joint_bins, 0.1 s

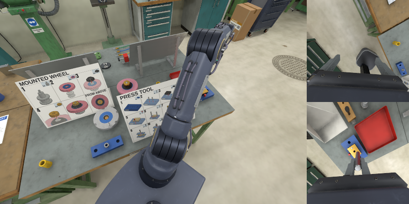R joints 69 27 -21 58 8 77 -121, 138 -741 222, 0 1 -100, 57 -82 -1, 18. L joints 10 6 -22 84 -15 81 -6, 359 478 327, 0 0 -100, 42 -91 0, 110. Torso joints 586. Base. Head -52 55. Camera 16 -58 739, 36 -45 -82, -78 -62 0

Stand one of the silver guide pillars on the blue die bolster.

136 137 129 123 132 124 122 0 128 128 128 128 128 128 128 255 128 128 128 128 128 128
